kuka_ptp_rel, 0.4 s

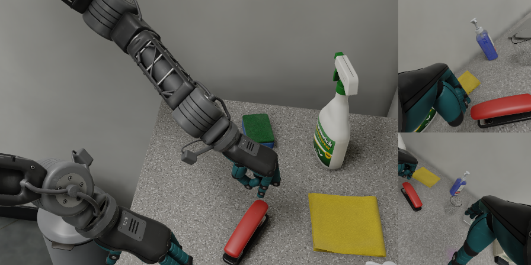R joints -22 125 2 119 71 -28 60, 515 -378 244, 0 0 -100, 100 0 0, 96, tips 15 -12 123, 21 106 124, 4 106 125, -13 107 122. L joints 55 -5 -65 56 9 -58 54, 681 -107 107, 19 -2 -98, -97 16 -19, 0, tips 21 -44 80, 18 -46 124, 6 -43 75, -10 -40 67. Torso joints 505. Camera 657 -818 1027, -10 68 -73, 99 15 0

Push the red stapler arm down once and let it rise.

R: PTP_REL {A1 0.04, A2 0.05, A3 0.00, A4 -0.03, A5 0.14, A6 0.01, A7 -0.10}
L: PTP_REL {A1 0.51, A2 -0.20, A3 -1.47, A4 -1.19, A5 0.71, A6 1.16, A7 0.83}
